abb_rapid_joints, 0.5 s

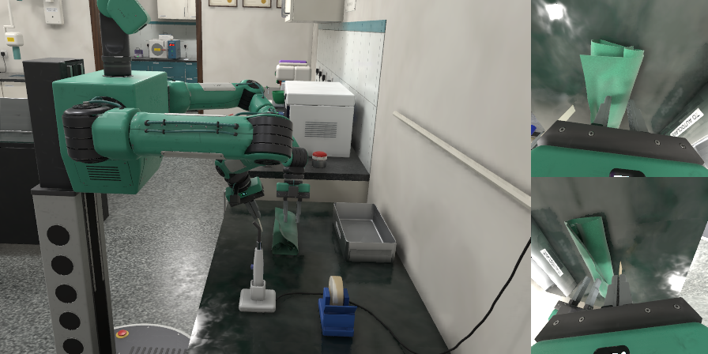R joints 92 7 -117 119 48 -62 33, 432 97 852, 36 28 -89, -92 -2 -38, 1. L joints 89 44 -116 103 93 -50 -34, 549 170 807, -1 -29 -96, 100 0 -1, 30. Torso joints 625. Base. Camera 495 -1203 1421, -3 95 -32, 100 4 3
T_ROB_R: MoveAbsJ [92.4,6.8,-116.6,118.6,48.5,-62.3,33.1], vmax, fine, tool0;
T_ROB_R: g_MoveTo 1.4;
T_ROB_L: MoveAbsJ [88.8,43.6,-115.5,103.4,93.2,-50.2,-34.0], vmax, fine, tool0;
T_ROB_L: g_MoveTo 29.8;
Set_torso [625.2];
Set_base [0.0,0.0,0.0];

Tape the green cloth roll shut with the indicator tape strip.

T_ROB_R: MoveAbsJ [91.2,6.5,-117.4,117.9,47.0,-62.0,33.6], vmax, fine, tool0;
T_ROB_R: g_MoveTo 0.2;
T_ROB_L: MoveAbsJ [88.7,43.5,-115.6,103.4,93.0,-50.1,-33.9], vmax, fine, tool0;
Set_base [-0.1,0.0,0.0];
